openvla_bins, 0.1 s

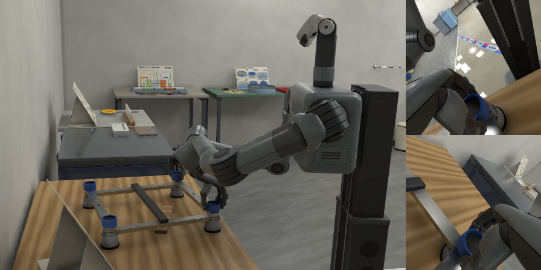R -112 175 2010, -3 98 21, -67 -18 72, 45, tips 17 16 123, 26 77 125, 6 78 124, -15 72 121. L 38 257 1671, -3 97 22, -92 6 -39, 44, tips 17 -16 123, 26 -77 125, 6 -76 125, -15 -70 121. Base. Camera 712, 3 -98 -22

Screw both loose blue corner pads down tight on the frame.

128 128 128 126 170 137 81 128 128 128 128 128 128 128 128 128 128 128 128 128 128 128 127 167 137 79 128 128 128 128 128 128 128 128 128 128 128 128 128 128 128
